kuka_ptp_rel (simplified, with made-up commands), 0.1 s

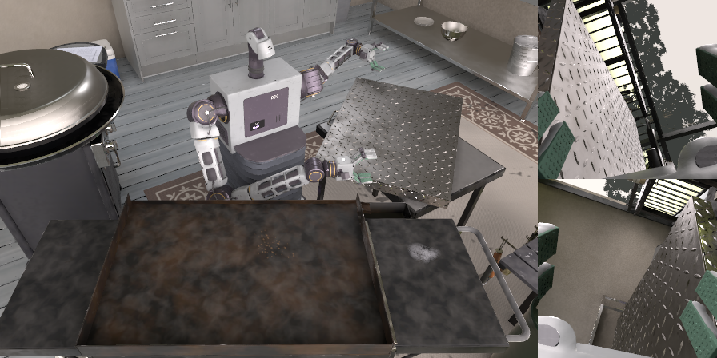R joints 33 10 -53 107 -144 24 89, 525 243 888, 44 90 4, 3 3 -100, 112. L joints -56 32 115 46 -48 100 5, -141 883 886, 98 20 3, -3 -3 100, 112. Torso joints 129. Camera 1362 -700 1928, -64 36 -68, 49 87 0

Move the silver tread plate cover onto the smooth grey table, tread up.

END
